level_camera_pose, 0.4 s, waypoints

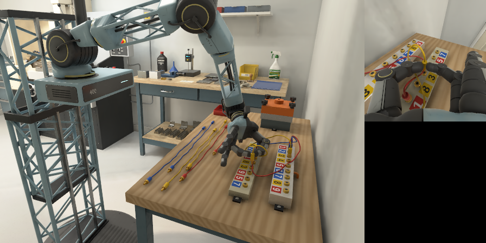R 238 398 749, 5 34 -94, -100 2 -5, 4, tips 0 -16 159, 30 107 171, 0 11 162, -30 95 177. Base. Camera 1350, 0 35 94, 100 0 0
R559599437505534406400502495004t500500500i500500500m500500500r500500500 B500500500

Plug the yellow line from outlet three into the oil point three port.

R559600437505535406400502495000t500510493m500483490r500499500 B501500500
